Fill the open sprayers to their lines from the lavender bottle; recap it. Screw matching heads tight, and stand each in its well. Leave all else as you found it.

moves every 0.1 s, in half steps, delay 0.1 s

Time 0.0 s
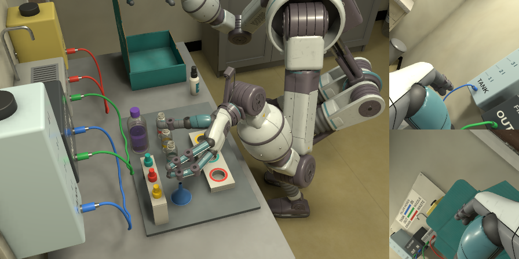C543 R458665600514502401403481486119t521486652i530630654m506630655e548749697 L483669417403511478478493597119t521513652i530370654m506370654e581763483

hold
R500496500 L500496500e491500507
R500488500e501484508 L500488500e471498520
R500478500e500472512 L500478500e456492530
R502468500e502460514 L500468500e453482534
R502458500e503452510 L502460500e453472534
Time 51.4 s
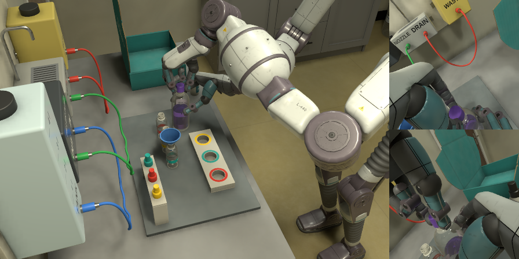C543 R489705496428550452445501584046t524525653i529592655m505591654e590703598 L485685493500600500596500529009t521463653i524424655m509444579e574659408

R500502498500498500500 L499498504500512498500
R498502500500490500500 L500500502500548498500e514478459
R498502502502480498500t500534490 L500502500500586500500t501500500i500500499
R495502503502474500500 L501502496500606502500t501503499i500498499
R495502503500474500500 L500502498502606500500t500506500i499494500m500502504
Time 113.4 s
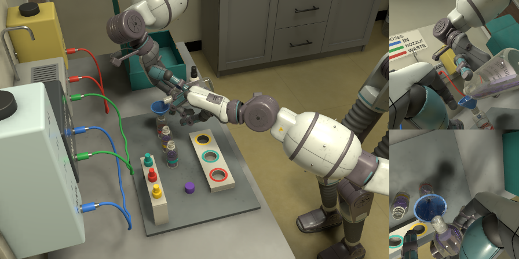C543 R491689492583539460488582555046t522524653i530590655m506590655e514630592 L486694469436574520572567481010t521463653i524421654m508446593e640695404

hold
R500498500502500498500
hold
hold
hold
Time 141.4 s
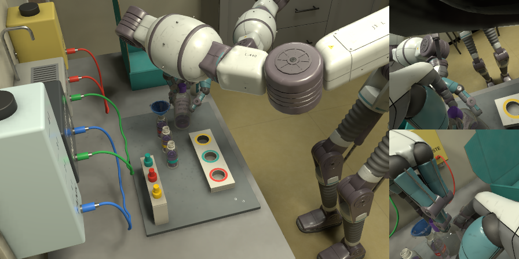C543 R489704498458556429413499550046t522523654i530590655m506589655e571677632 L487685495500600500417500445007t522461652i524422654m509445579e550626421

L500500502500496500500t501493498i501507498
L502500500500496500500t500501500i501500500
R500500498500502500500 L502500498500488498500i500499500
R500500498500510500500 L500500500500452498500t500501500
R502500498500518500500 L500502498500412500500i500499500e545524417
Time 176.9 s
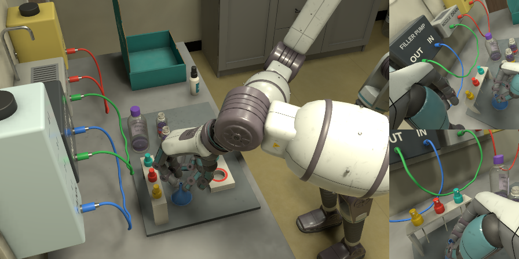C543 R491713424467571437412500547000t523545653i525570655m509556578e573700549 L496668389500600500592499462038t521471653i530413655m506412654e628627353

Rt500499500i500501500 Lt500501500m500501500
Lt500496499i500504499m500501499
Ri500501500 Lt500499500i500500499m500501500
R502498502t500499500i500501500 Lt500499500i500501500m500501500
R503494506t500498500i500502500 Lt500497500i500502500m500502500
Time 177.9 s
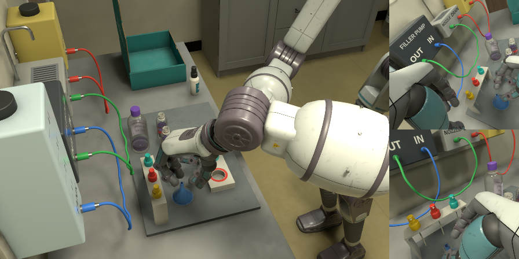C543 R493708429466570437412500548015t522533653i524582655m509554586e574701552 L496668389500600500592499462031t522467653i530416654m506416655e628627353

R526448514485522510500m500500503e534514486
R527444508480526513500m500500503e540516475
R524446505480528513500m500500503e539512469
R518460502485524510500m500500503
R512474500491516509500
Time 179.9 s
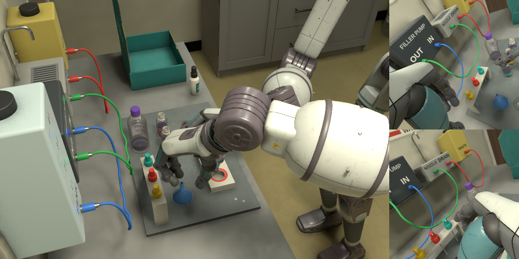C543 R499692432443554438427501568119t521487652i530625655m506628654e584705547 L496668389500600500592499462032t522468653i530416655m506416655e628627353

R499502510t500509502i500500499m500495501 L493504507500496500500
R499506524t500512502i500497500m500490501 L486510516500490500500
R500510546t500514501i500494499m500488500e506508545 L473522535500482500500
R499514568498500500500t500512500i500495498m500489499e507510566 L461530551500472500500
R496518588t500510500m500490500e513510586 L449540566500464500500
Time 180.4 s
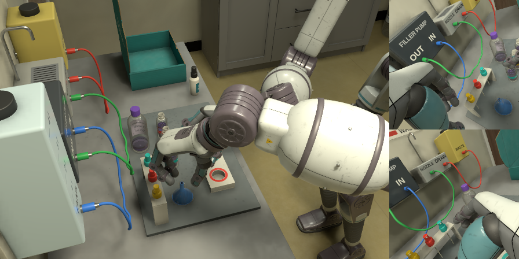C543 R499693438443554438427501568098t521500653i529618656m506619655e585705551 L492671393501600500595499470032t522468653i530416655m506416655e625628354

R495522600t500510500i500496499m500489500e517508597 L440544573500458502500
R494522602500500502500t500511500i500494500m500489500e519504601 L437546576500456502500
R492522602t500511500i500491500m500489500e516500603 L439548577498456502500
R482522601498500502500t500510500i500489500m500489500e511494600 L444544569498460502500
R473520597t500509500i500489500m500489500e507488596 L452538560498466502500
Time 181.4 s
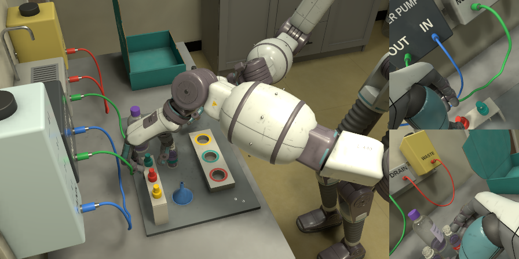C543 R488703486442551437426501568051t521522653i529594655m506593654e589703598 L470687419500600500598499522032t522468653i530416655m506416655e598644373

R465520538t500501500i500499500m500499500e494488527
R476516513t500502500i500498500e495496507
R484510500500502500500t500499500m500501500e494500497
R493504495m500501500 L500498500
hold
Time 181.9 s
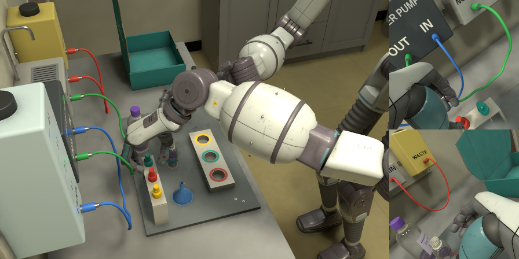C543 R480707492442551437427501568048t521524653i530593654m506592654e588700605 L470687419500600500598500522032t522468653i530416655m506416655e598644373

hold
hold
R496502497 L500504500
R493506493 L500510500
R486512484 L500520500
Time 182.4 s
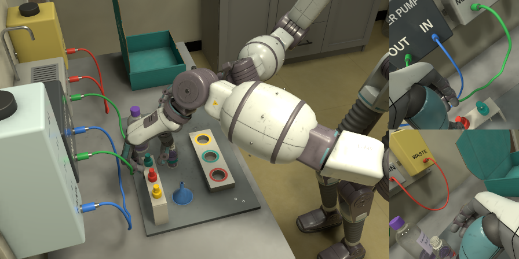C543 R480708492442551437427501568048t521524653i530593654m506592654e587700604 L470687419500600500598500522032t522468653i530416655m506416655e598644373

R479518477 L500526500
R475520474 L500532498e504506501
R477520477 L500534498
R482514481 L500534498
R489510488 L500530500
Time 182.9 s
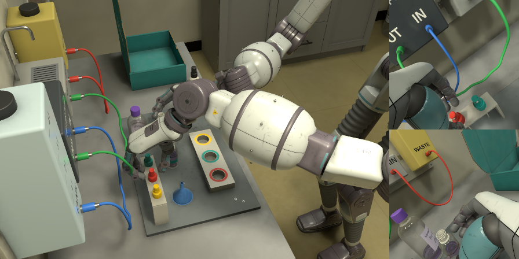C543 R475712486442551437427501568048t521524653i530593654m506592654e585701598 L470694419500600500598500522032t522468653i530416655m506416655e599645373

L502522500
L500514500
R500500500
L500502500
hold
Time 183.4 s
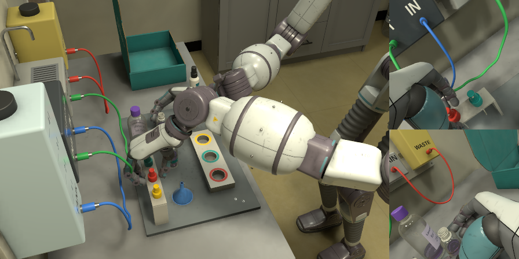C543 R474713485442551437427501568048t521524653i530593654m506592654e585702596 L471699419500600500598500522032t522468653i530416655m506416655e600648374

L500500500
hold
Rt500503500i500497500m500497500 Lt500497500i500504500m500504499
Rt500506500i500494500m500493500 Lt500495500i500505500m500506499
Rt500510500i500491500m500490500 Li500505500m500506500
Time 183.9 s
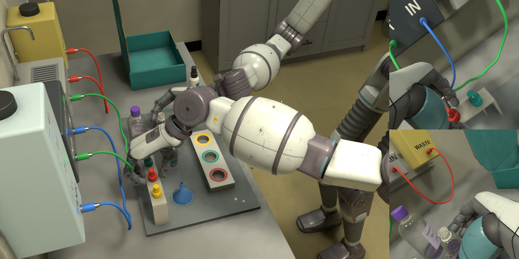C543 R474713485442551437427501568046t521525653i530591654m506591654e585702596 L471699419500600500598500522029t522467653i530418655m506417654e600648374

Rt500511500i500490500m500489500 Lt500496500i500506500m500505500
Rt500510500i500489500m500489500 Lt500497500i500506500m500499500
Rt500498500i500499500m500501500 Li500506500m500499500
Rt501512497i500494498m500498498 Lt500497501
Rt503526491i500487495m500494496 Lt500496500i500501499
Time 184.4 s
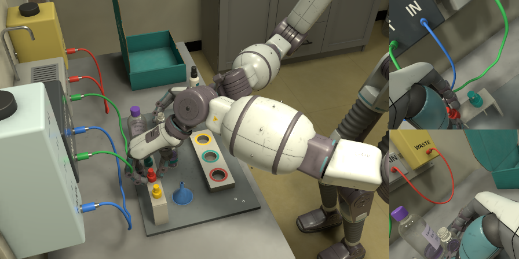C543 R474713485442551437427501568031t521531654i530582655m506582655e585702596 L470698419500600500598500522019t522461653i530424655m506420655e600648374

Rt504535487i499480493m501489496 Lt499500500i500504499m500501500
Rt503533488i499480493 Lt500498498i500506498m500502499
Rt503533488i499477492m501488496 Lt500495498i500509498m500503499
Lt501491498i500510498m500503499
Li500510497
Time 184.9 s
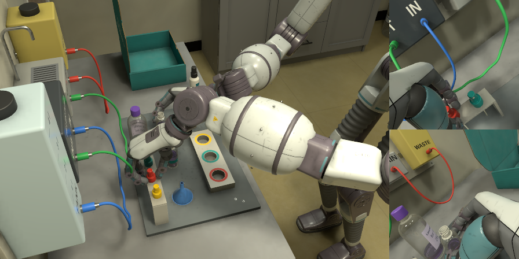C543 R474713485442551437427501568025t522535652i529582654m506581654e585702596 L470698419500600500598500522016t521459652i530424655m506422654e600648374

Lt501493498
hold
hold
hold
hold
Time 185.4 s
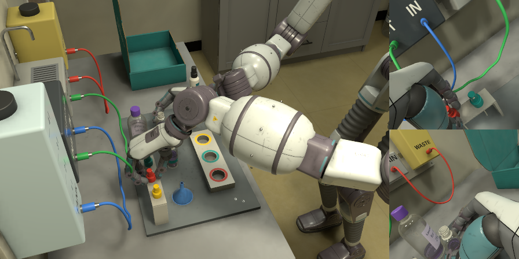C543 R474713485442551437427501568025t522535653i529581654m506581654e585702596 L470698419500600499598500522015t522458652i530424655m506422654e600648374

hold
hold
R502498500 L502494502
R506496501500502502500e499498504 L502482502
R516492504500508502500 L502460502
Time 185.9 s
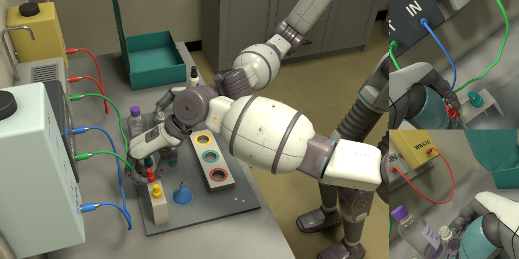C543 R474713485442551437427501568025t522535653i529581654m506581654e585702596 L470698419500600499598500522015t522458652i530424655m506422654e600648374

R529492508500514500500 L502438500t500495499i500507498
R545496508498524498500 L502420500t500496500i499505499
R555498511500532500500e551530450 L502412502500498498500t501496499m500501500e485462488
R559500512500536500500e554530443 L504416515t502494499e481464491
R557502514500536500500e552524442 L510432534500498498500e480474499
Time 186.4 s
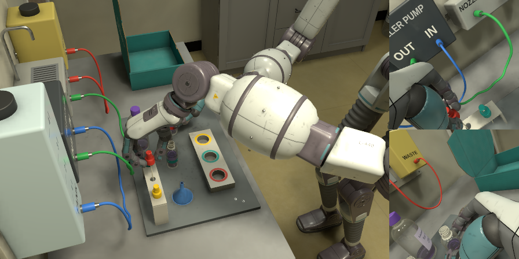C543 R483712488431551449441501580025t522535653i529581654m506581654e592706591 L471680420500600500597500523015t521460653i530427655m506423654e598642372

R547506510500530500500e543518449 L516456561500498500500e478492511
R535506507500522502500e531512464 L520474579500496500500e475502521
R520508505500514500500 L526496594e472514528
R508506503 L526502602500498498500t501493498m500501499e467518534
L528504605500498500500t501492498i500506498e465520538
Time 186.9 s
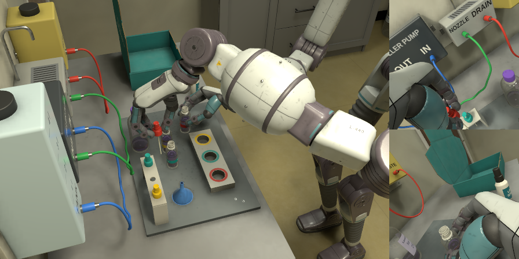C543 R492713491422551463458501591025t522535653i529581654m506581654e602710581 L475672437500600500597500525015t521459653i529426655m506423654e592640375

L528506607500496500500e462520541
L528504605t501491498i500508498m500503500
L528502605500496498500
L528504605
L528504605500498498500t501493498i500506498m500502499e458518559
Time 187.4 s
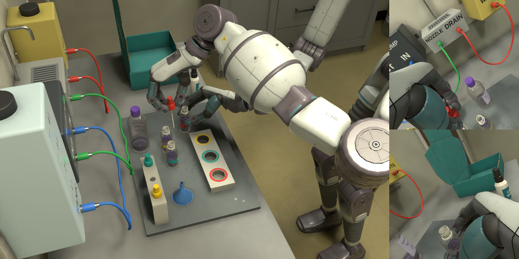C543 R492713491422551463458501591025t522535653i529581654m506581654e602710580 L482673464500600500596500528014t521459653i530427655m505423655e583645386

L527504600500498500500t502491498i500507498e460514557
L526506594500496500500e462514557
L522514576
L515514552t501492498i499506498
L508514527t501493498
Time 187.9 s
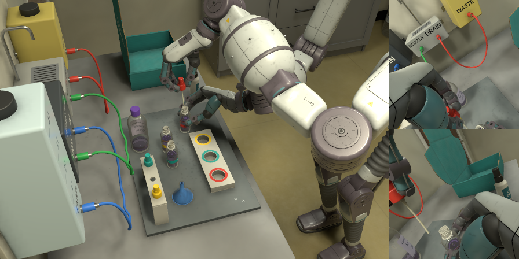C543 R492713491422551463458501591025t522535653i529581654m506581654e602710580 L488675486500600500595500530013t521459653i530427655m505423654e574650400

R500500498 L503512510t501494498i499505498m501501499
hold
Rt502533488m500489496 L500502500
hold
hold
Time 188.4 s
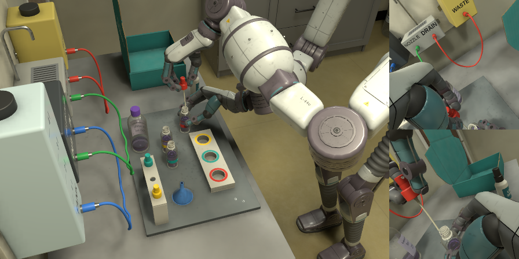C543 R492713491422551463458501591025t521535653i529581654m506581654e602710580 L488677489500600500595500530014t521459653i530427655m506423654e573651402

L498500502500498500500
L495502505
L495508509
L495516509500500502500
L497524506
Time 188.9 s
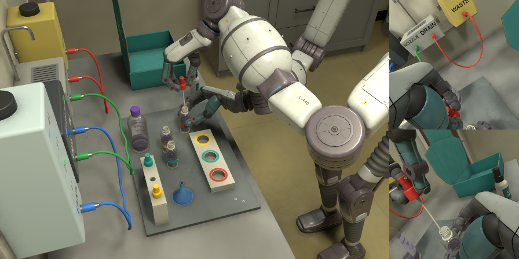C543 R492713491422551463458501591025t521535653i529581654m506581654e602710580 L488678490501600500595500531014t521459653i530427655m506423654e572652403

L500532502499500504500
L504540499e513514494
L508548497499502504500
L508552497499500504500
L508550497499500504500
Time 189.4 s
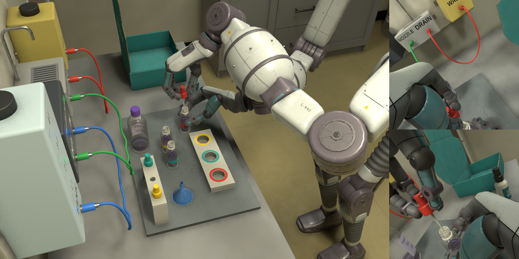C543 R492713491422551463458501591025t521535653i529581654m506581654e602710580 L488688490498600499595503530014t521459653i530427655m506423654e575655403

L506538497499500504500
Rt504534488i500477493m501487496 L505526497
L502512498500500502500
hold
Rt504536487i500476492m500486495
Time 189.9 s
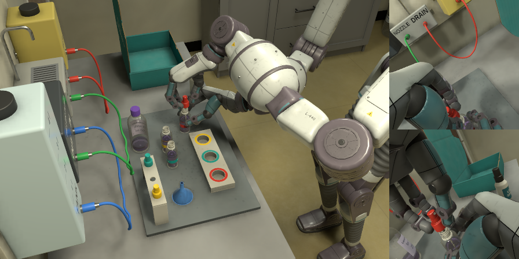C543 R492713491422551463458501591025t521535653i530581654m506580654e602710580 L489695490495600499595505530014t521459653i530427655m506423654e579660402

hold
hold
L502502500499500504500
L504504501499500510500
L508506503496500516500e511502491
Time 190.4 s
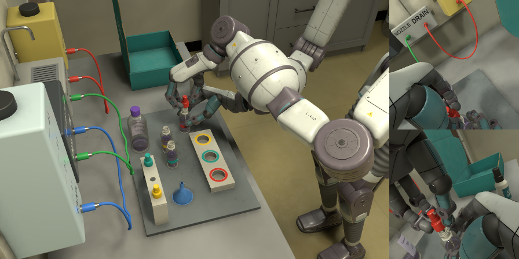C543 R492713491422551463458501591025t521534653i531580654m505580654e602710580 L489695490493600498595507530014t521459653i530427655m506423654e579660402

L510506503496500518500e511504491
L506508501496500514500
L504514501
L498506500t502493498m500501500
L496508497
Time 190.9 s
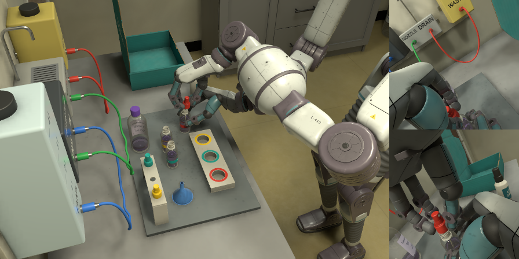C543 R492713491422551463458501591025t521534653i531580654m505580654e602710580 L490697490483598495594517530014t521459653i530427655m506423654e582661401

L494508497t502492498i500506498
L494508497503500496500t502491498i500507498m500502500
L494508497503500490500
L494510497504500486500
L494508497504500484500t502492498
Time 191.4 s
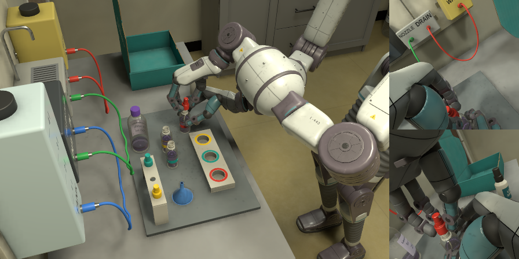C543 R492713491422551463458501591025t522534653i531580655m505580654e602710580 L489698490487599497594513530014t522459653i530427655m506423654e581661401

L496514499504500484500t502491497
L496514499504500488500
L498514500
hold
hold
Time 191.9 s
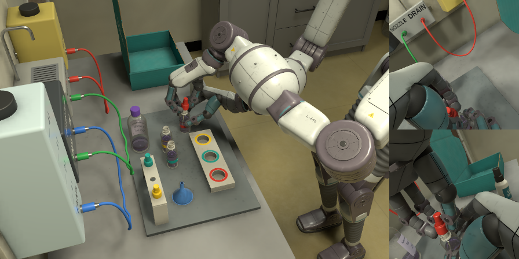C543 R492713491422551463458501591025t521534653i531580655m505579654e602710580 L489699490495600500595505530013t522459652i530428655m506423654e580661402

hold
L500508500
L500504500
L502498500
L502492500
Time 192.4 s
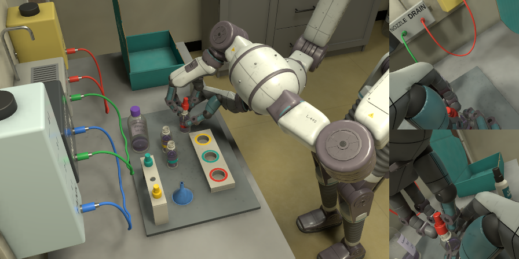C543 R492713491422551463458501591025t521534653i531580655m505579654e602710580 L489699490495600500595504530013t522459652i530428655m506423654e580661402

L502486500498500500500
L500484500t500492499i500505499e490486499
L500484502t500494499i500504499
L500490500
L500494500
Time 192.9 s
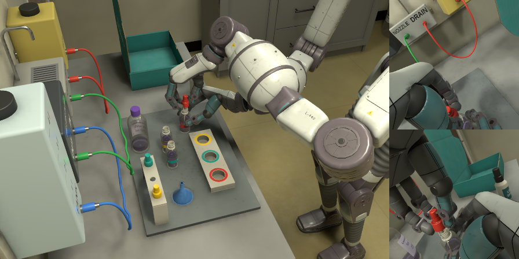C543 R492713491422551463458501591025t521534653i531580655m505579654e602710580 L489696490496600499595505530014t522458653i530427655m506422655e579659402

hold
hold
hold
L502502500504500503500
L504504499507502507500
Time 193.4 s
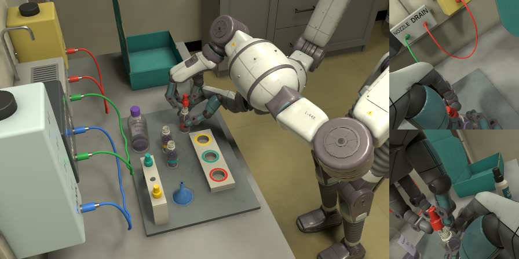C543 R492713491422551463458501591025t521534653i531580655m505579654e602710580 L489695490496600499595505530014t522458653i530427655m506422655e578659402

L507508495511504510500
L507510495515504512500
L505512495513502510500
L502512498
L498508500
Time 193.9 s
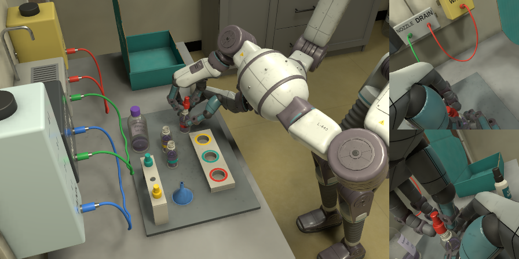C543 R492713491422551463458501591025t521534653i531580655m505579654e602710580 L490697489488599508595510529014t522458653i530427655m506422655e585662398

L496508499502500500500
L496504499
L496504497502500498500
L496502499503500492500
L496506499504498486500
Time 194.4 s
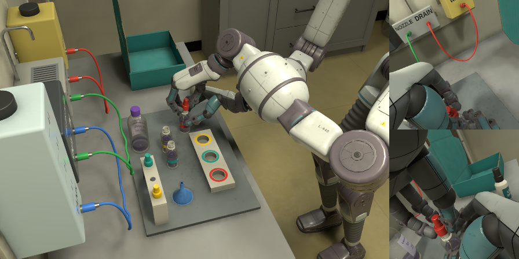C543 R492713491422551463458501591025t521534653i531580655m505579654e602710580 L489698489488599510595509529014t522458653i530427655m506422655e587663397

L496508499504498484500
L496512497504498484500
L498510498502500488500e492492503
L498508500501500494500e494494501
Li499507498m500503499
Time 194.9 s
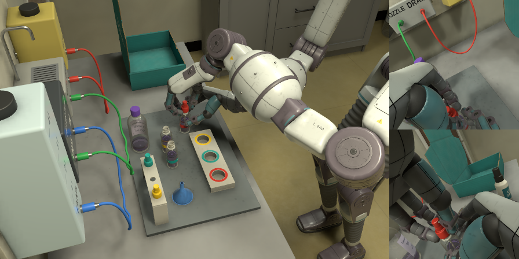C543 R492713491422551463458501591025t521534653i531580655m505580654e602710580 L489700489500599513595497530013t522458653i530427655m506422655e584662399

L502506500t500493499
Lt500492498i499507498m500504499
Li499507498
hold
R498500502500496500500 L500506500500510500500
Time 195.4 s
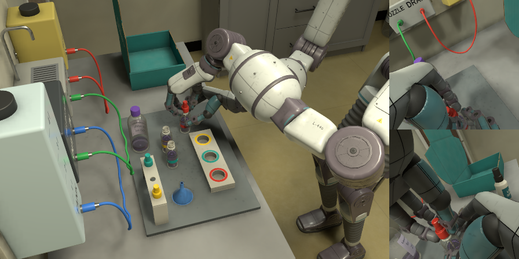C543 R492713491422551463458501591025t521534653i531580655m505579654e602710580 L489700489500599513595496530013t522458653i530428655m506422655e584662399

R497500504500486500500 L500504500495550505500
R495500505500474500500 L502504498491588509500e515450435
R495500505500470500500 L503502496490604511500
R495500505500470500500 L501502496491600509500
R495500505500472500500e481476568 L500500498493592507500
